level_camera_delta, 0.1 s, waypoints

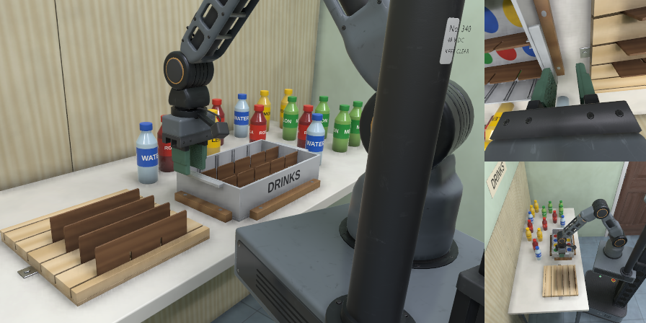R -96 285 785, 0 100 0, -63 0 -77, 32. Base. Camera 388, 1 33 94, 100 -4 0

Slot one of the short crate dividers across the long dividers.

R476501483500473500500
